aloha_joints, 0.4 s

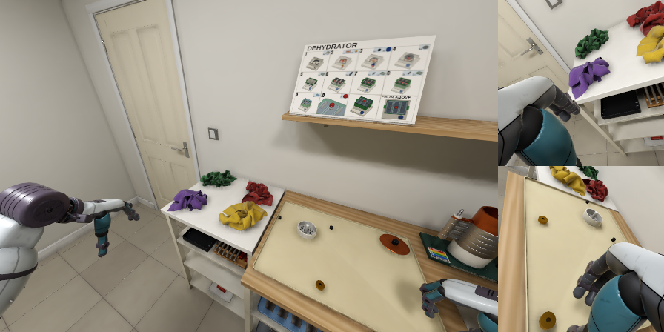R joints 32 97 -47 121 97 -32 -24, 462 -444 106, -3 -3 -100, 74 67 -4, 40, tips 21 28 153, 34 88 155, 9 88 154. L joints -9 46 44 132 54 -91 15, 418 551 212, 0 0 -100, -98 -18 0, 119, tips 21 14 152, 30 -130 154, 6 -130 154. Torso joints 551. Base. Camera 140 22 680, 86 22 -47, 25 -97 0
[-0.155, 0.805, 0.762, 2.297, 0.934, -1.595, 0.259, 1.00, 0.021, 0.014, 0.152, 0.030, -0.130, 0.154, 0.006, -0.130, 0.154, 0.556, 1.695, -0.812, 2.109, 1.691, -0.553, -0.411, 0.33, 0.021, 0.028, 0.153, 0.034, 0.088, 0.155, 0.009, 0.088, 0.154, 0.551, 0.000, 0.000, 0.000]

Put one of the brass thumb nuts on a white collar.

[-0.155, 0.805, 0.761, 2.297, 0.933, -1.595, 0.260, 1.00, 0.021, 0.014, 0.152, 0.030, -0.130, 0.154, 0.006, -0.130, 0.154, 0.544, 1.688, -0.823, 2.109, 1.670, -0.536, -0.401, 0.34, 0.021, 0.028, 0.153, 0.034, 0.088, 0.155, 0.009, 0.088, 0.154, 0.551, 0.000, 0.000, 0.000]
